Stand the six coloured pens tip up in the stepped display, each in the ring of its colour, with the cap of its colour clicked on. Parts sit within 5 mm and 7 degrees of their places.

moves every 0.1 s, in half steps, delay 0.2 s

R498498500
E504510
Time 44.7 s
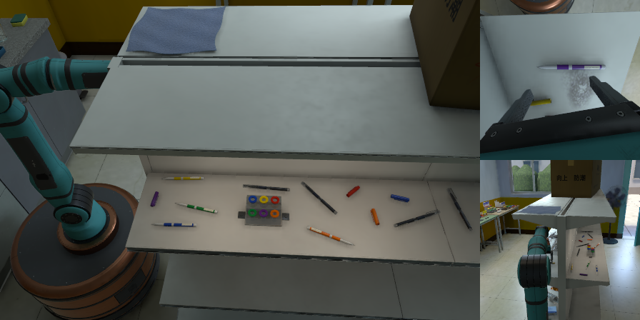C547 R448721491500600500487500599110

E513535
E525569
E536599
E542616
E541612
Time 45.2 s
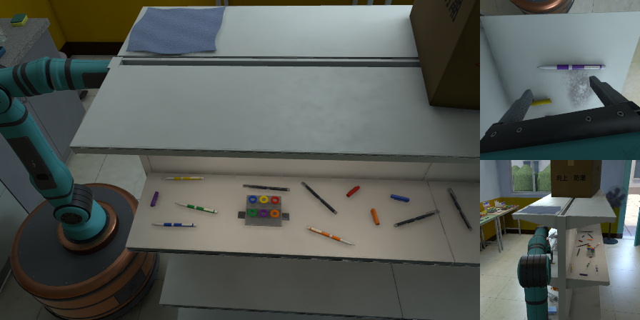C547 R448721491500600500487500599110

E532588
hold
hold
hold
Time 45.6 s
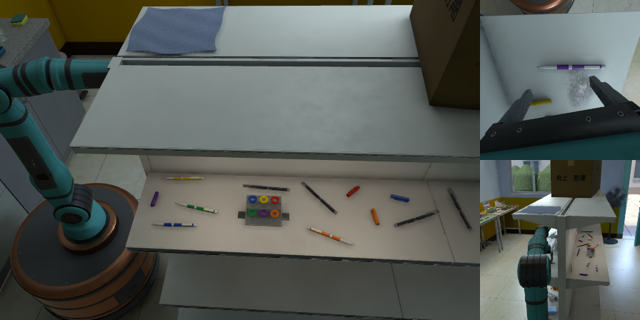C547 R448721491500600500487500599110

hold
hold
hold
hold
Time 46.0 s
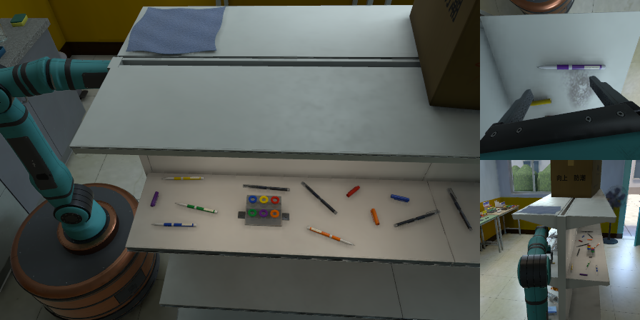C547 R448721491500600500487500599110

R498486500
R498474500
R498468500494492499500
R498472500488482498500
R500488498474464498500
R504502499464448500500
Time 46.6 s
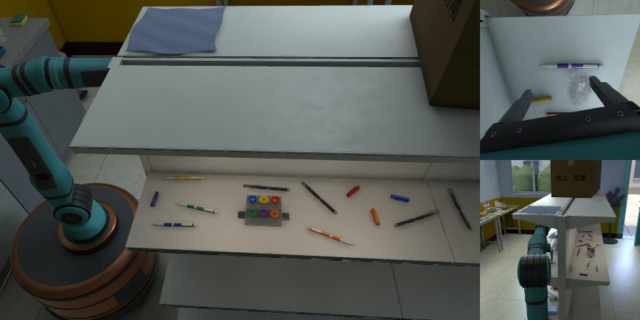C547 R448718491500600498483502599110

R513510499454434504500
R520512502449426510500
R528508500447424519500
R535504503447424526460
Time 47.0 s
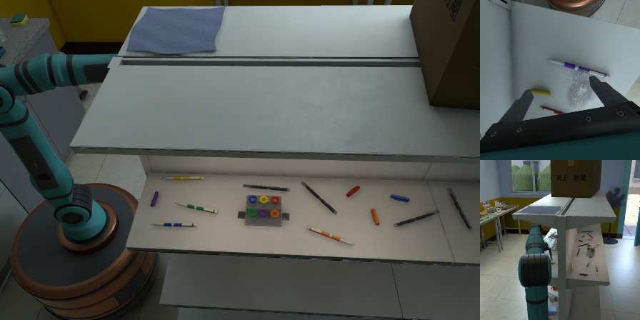C547 R449719491503597477454522586110

R545500505451424534460
R556498508458426540460
R570502512474426547460
R582506517490430551460
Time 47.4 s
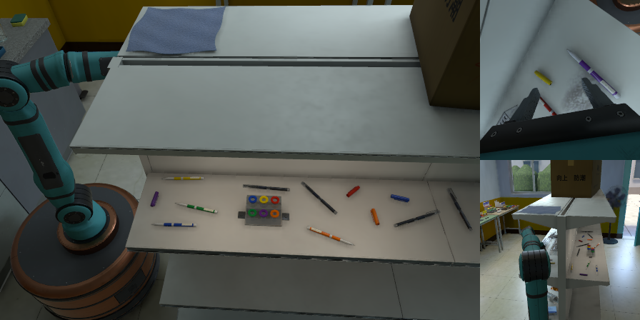C547 R456719492503588452420530551063

R585506520513438547500
R581502520530448536500
R560496516535464524500
R541492513531476513500
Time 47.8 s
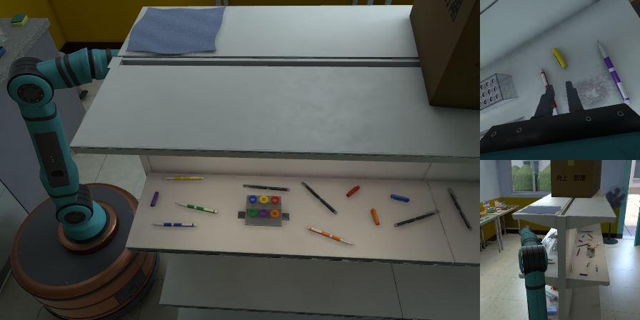C547 R469721495498588453402507518023

R521492507521488503500
hold
hold
hold
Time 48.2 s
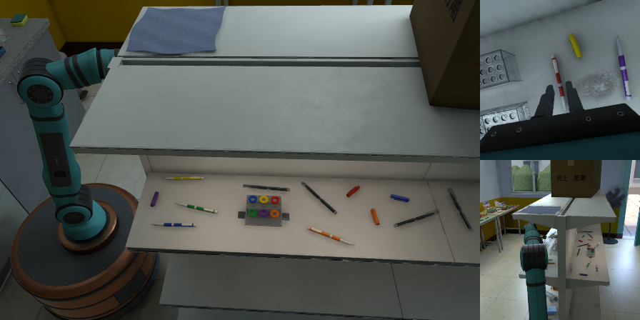C547 R475720497497594466400500509023

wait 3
R496496498
hold
hold
R498506498
R498518498500498502500
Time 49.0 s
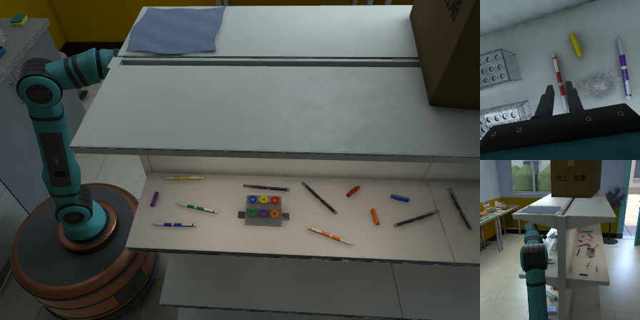C547 R474720497498594466400500509023

R498532498
R498540500
R498536500
R498526500
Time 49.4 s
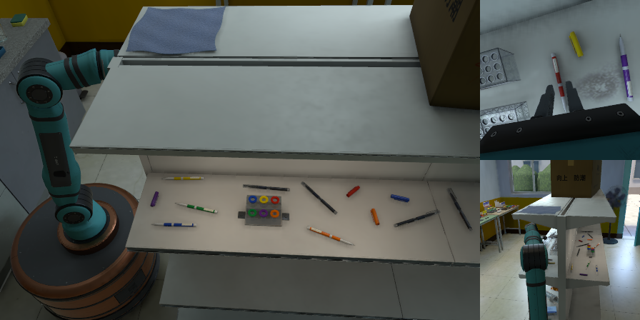C547 R474723496497594466400500508023

hold
hold
hold
R498498498500500498485
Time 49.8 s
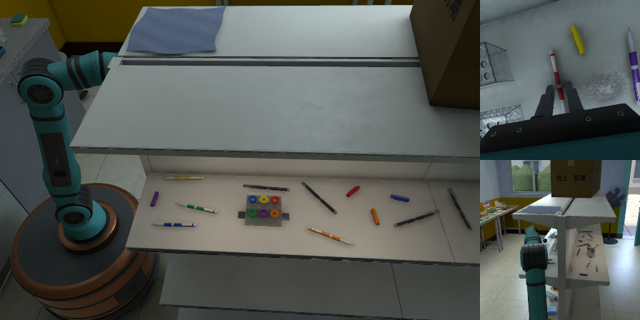C547 R474727497497594466400499508023

hold
hold
R498498500500500500497
hold
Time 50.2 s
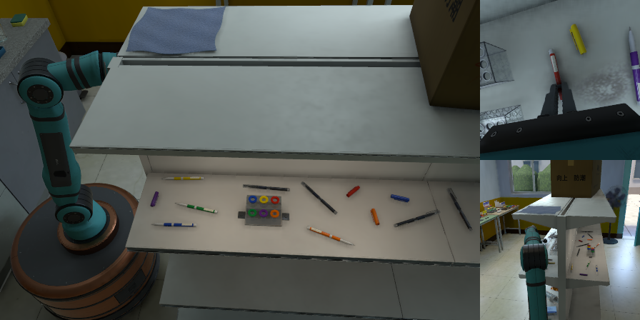C547 R474727496497594466400500508009

hold
hold
R498486498
R496474498498500500500
R478462498488496503500
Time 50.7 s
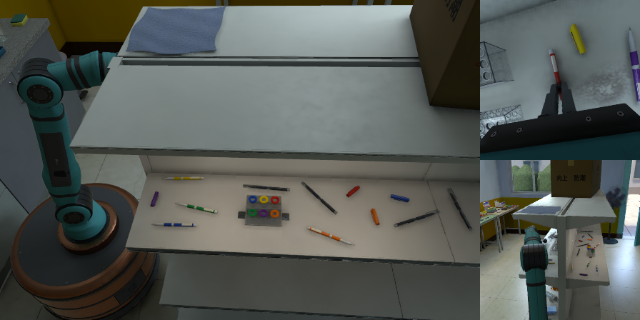C547 R474727497497594466400500508008

R456458495477492508500
R425462495471488508500
R399468494470488508500
R370474494480490505500
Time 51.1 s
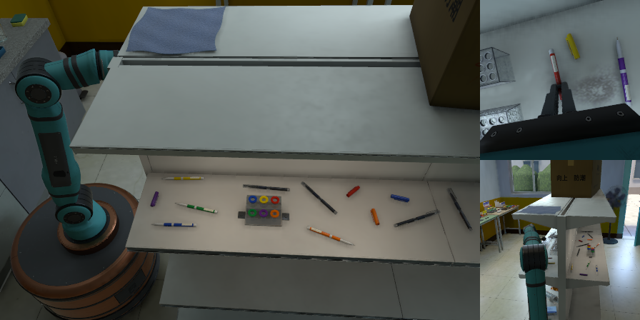C547 R469722496496590457400498504008

R346480492492494502500
R330490488508498500500
R324500484520502498500
R324510482530506496500
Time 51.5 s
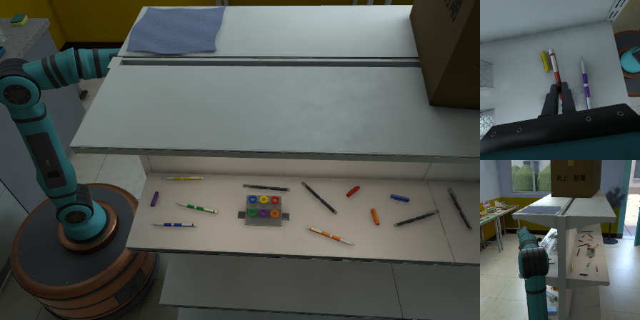C547 R447718495497587450400496500008

R326512480538508496500
R328512475546512494500
R334506469554516491500
R353494460558522486500
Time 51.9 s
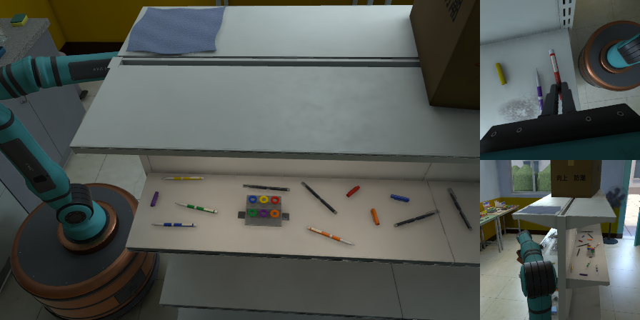C547 R420720492498594467400498503008

R374480454559528481500
R402468449557532480500
R427460446550532478500
R446456446541532479500
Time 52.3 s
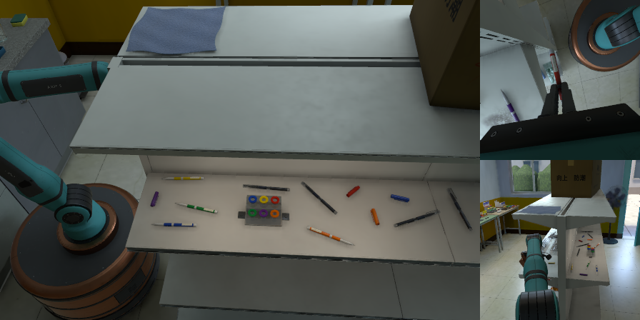C547 R399719485504600498402504517008

R461456445534532478500
R474454441529534478500
R482452438529536478500
R490452433526536477500
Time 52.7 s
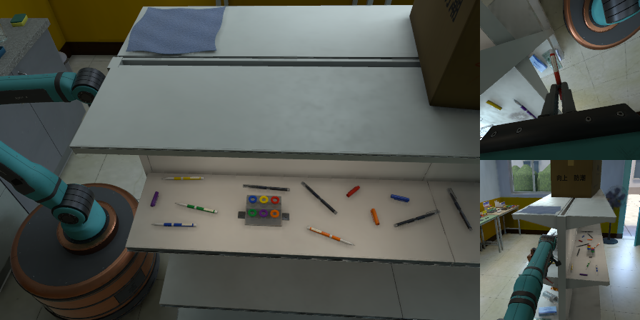C547 R391712477517597518407510535008

R496452432524536476500
R499452428521538476500
R504450424521538476500
R507450421522538476500
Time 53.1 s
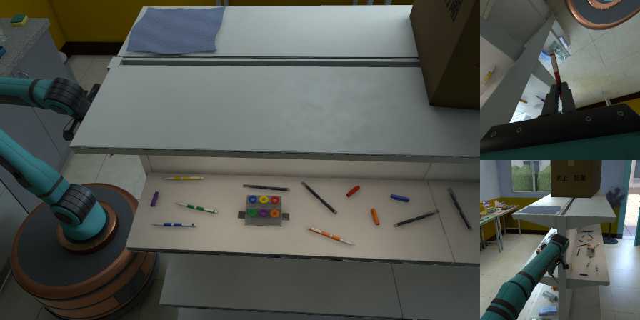C547 R390704466534590527418515555008

R511450419522538476500
R513450416522540473500
R516448413523540472500
R518446407526540472500
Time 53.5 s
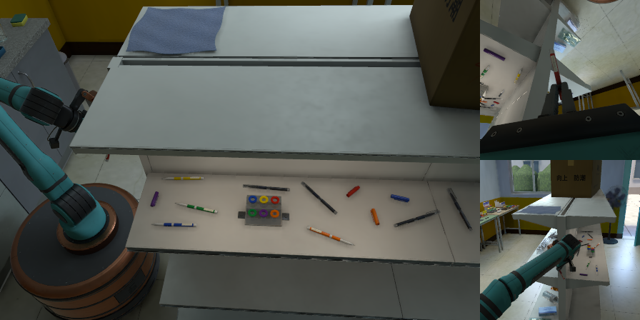C547 R391696454551581528433517572008

R521444401528538469500
R521442395532538466500
R522440389533536462500
R520436383536536458500
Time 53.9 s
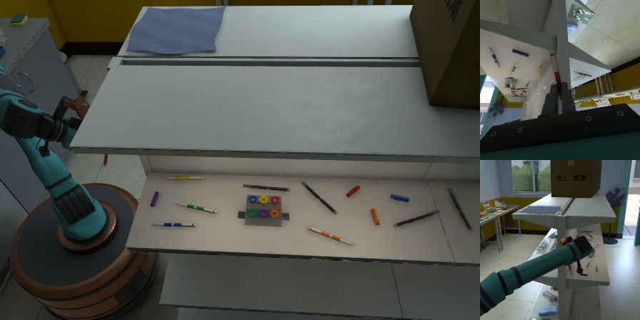C547 R394688439569567527453514587008

R519434381538534456500
R514444396534528460500
R508456420526520469500
R503474453514512479500
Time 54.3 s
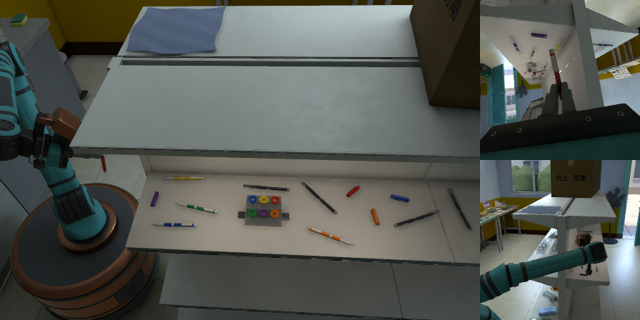C547 R397678421587544524472504596008

R500486477
hold
hold
hold
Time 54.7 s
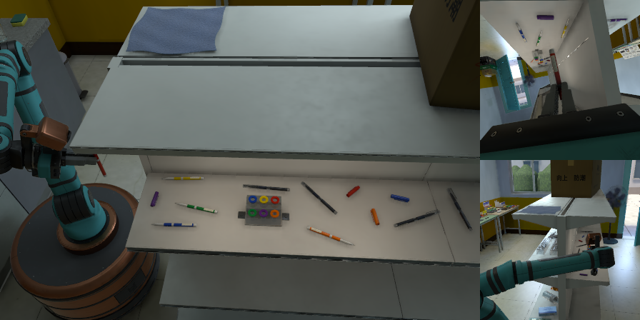C547 R398675416591534521477500597008

R512502495500496498500
R527506490501492494500
R557514478503486486500
R586520470503480480500
R619526460502476476500
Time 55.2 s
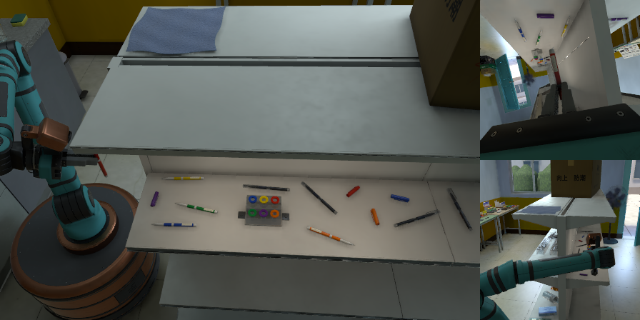C547 R400675415591533524475500597008

R641526454504476474500
R656520458504478476500
R665512464503482480500
R668502474503486488500
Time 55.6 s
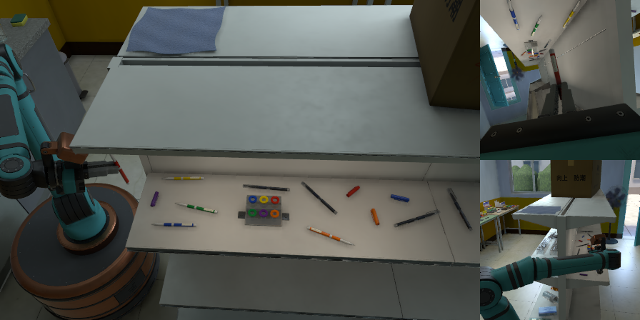C547 R419679409591521535464503593008

R670496481505492493500
R671496488508494502500
R672498493511498505500
R673502495513500511500
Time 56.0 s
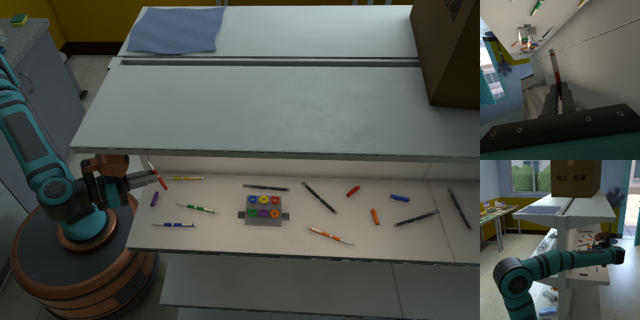C547 R445680404589515542457503590008

R674504496512502512500
R672510500511504514500
R671514501511506514500
R670526507510506516500
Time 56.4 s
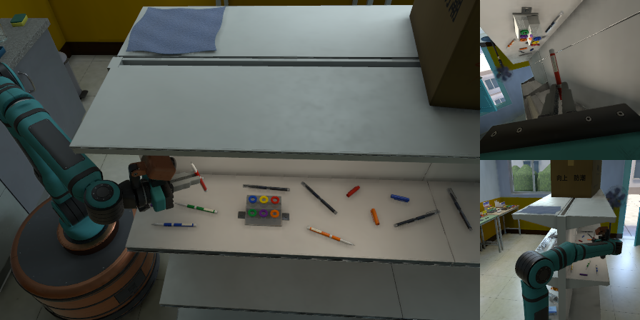C547 R473681403588517544456495590008

R666534510507506514500
R654536514495506515500
R635530517482504511500
R602520517474504510500
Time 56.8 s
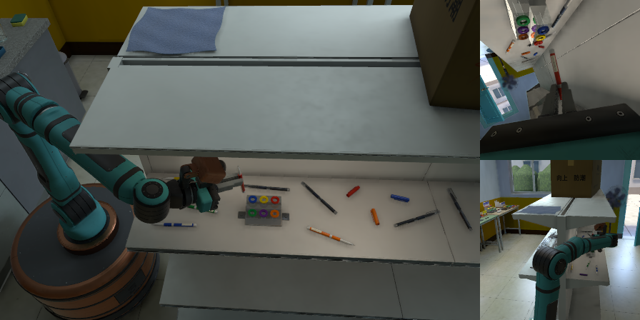C547 R500686404587523543459487590008

R568514514473502506500
R535508509481502503500
hold
hold
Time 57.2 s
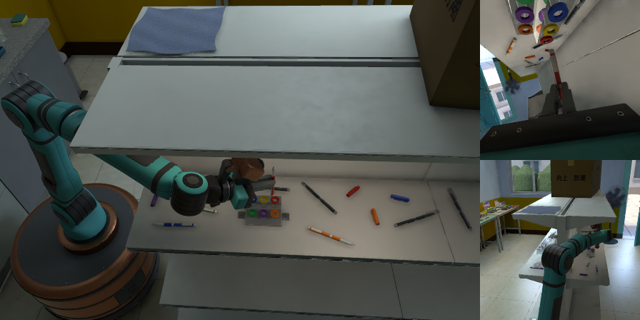C547 R517690406586533538461496592008

hold
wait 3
R498496506
hold
hold
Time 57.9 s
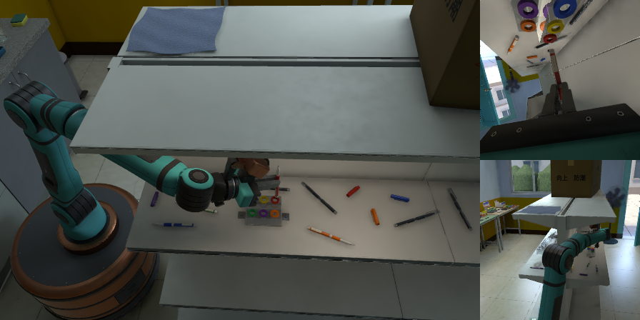C547 R518691406587534536462498592008

hold
hold
R493504501498498499500
R490512502
R488518502
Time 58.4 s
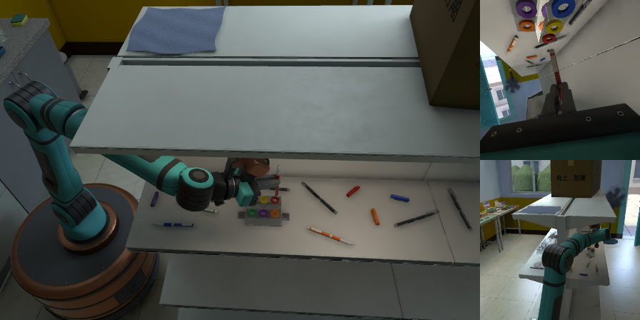C547 R518691407587534537462499592008

R493522501
R495522502
R497522501
R497530501
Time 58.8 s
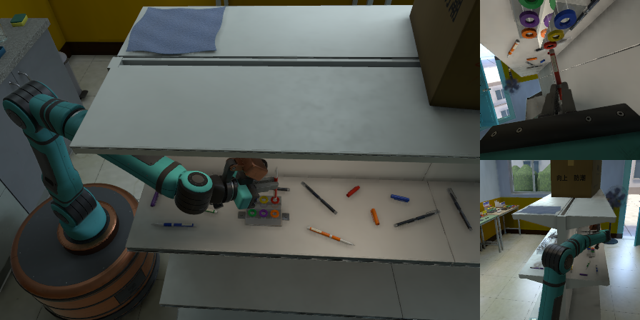C547 R517694406586534537461499592008

R497540501
R497544501
R498538504
R497524503
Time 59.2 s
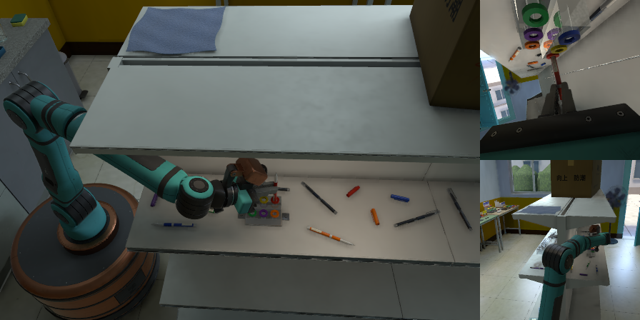C547 R517700406586534537461499592008

hold
R497502501
hold
hold
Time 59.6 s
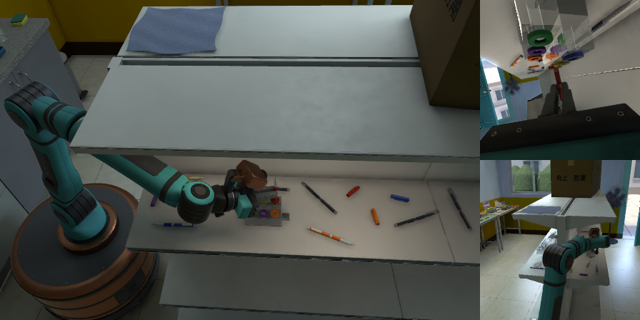C547 R517704407586534537461499592008

R497496501498500499509
hold
hold
hold
hold
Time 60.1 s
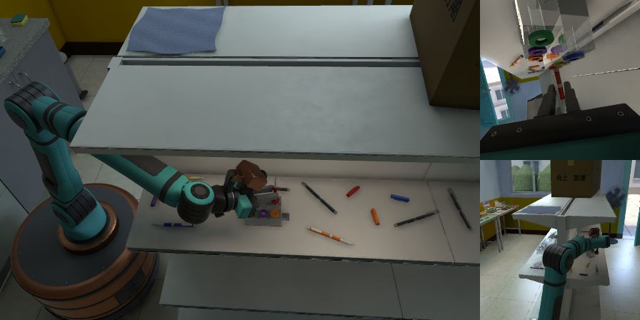C547 R517704406587534537461500592017

hold
R488494497
R475494494499500502500
R449494487499500506500
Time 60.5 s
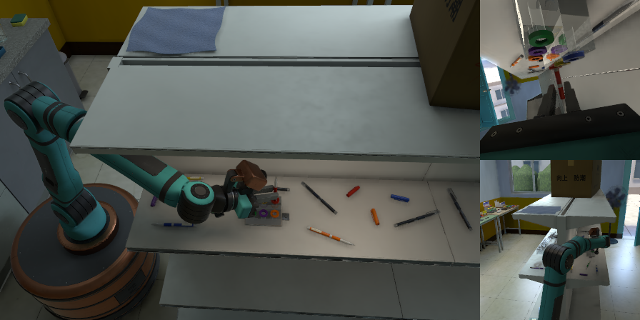C547 R517704406587534537461500592017

R424496485499502513507
R390504483498506525500
R362512483495510537500
R343522482492514546500
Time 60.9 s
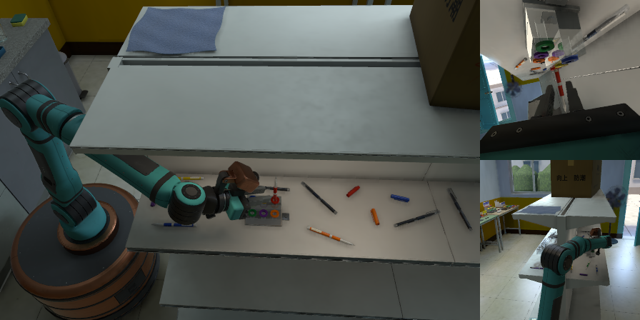C547 R507704404585539536462498592024

R332528483490520552500
R327530483489524553500
R324532482488530553500
R324534481486534552500
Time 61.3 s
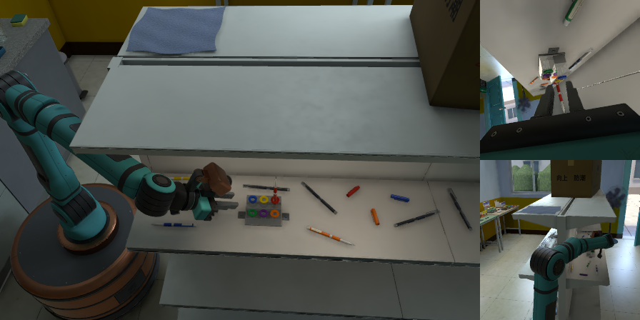C547 R482708401575561527471493596024

R327536481485536552500
R341538480485536546500
R361538482486532540500
R397536487489524529500
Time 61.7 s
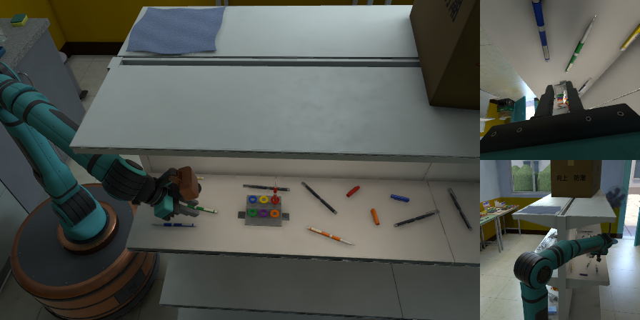C547 R455713398559580509491495599024

R430530493491516520500
R462520498494510512500
hold
hold
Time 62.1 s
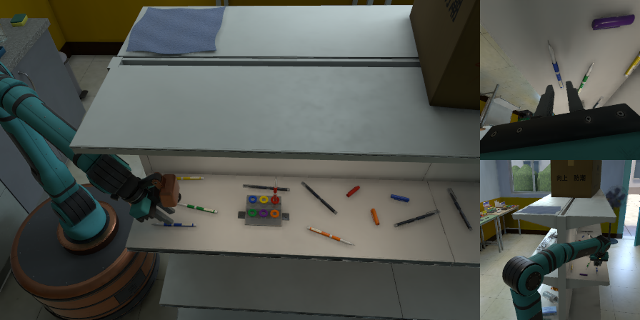C547 R442719396549587499503500600024

hold
R498498500
hold
hold
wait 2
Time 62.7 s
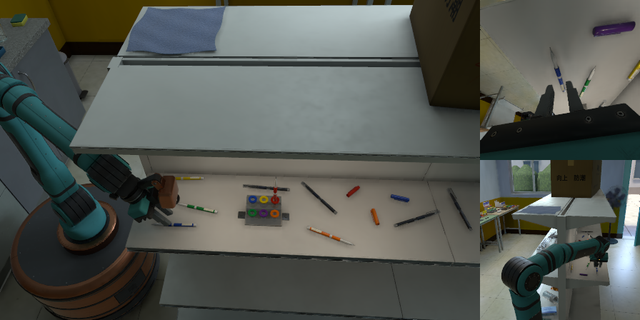C547 R441719396547588498504500600024

R498498500
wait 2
R500506502
R500516504502500498500
R500532504
R500540502
R500536502
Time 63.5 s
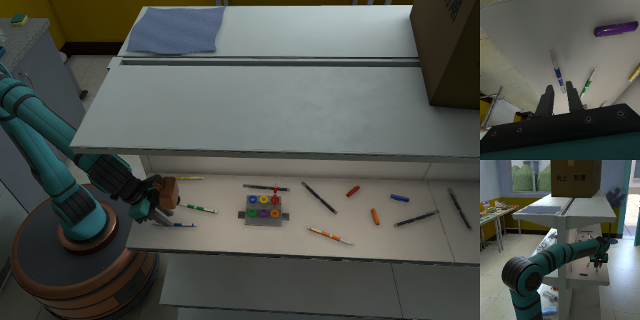C547 R441722396548588498504500600024

R500526502
R498514502
hold
hold
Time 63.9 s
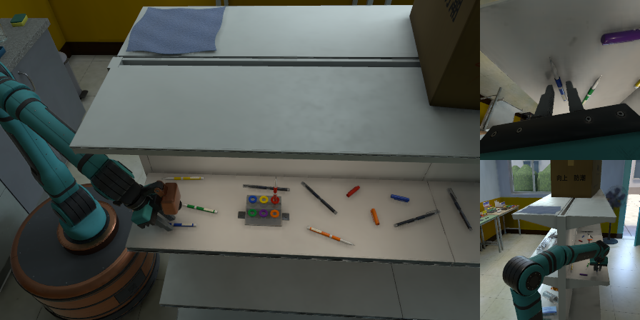C547 R442727396548588499504499600024

R498498502500500500484
hold
hold
hold
